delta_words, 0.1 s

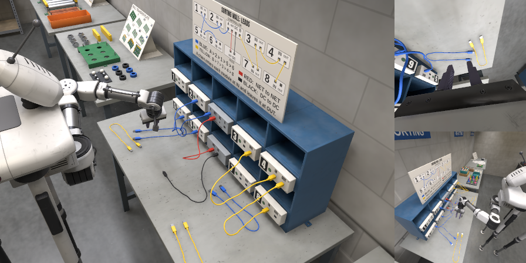R -214 970 1283, -18 88 44, -92 1 -40, 32. Base. Camera 1173, 0 62 78, 100 0 0

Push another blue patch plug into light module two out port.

R left 28 down 14 away 48 ccw 18 B500500500
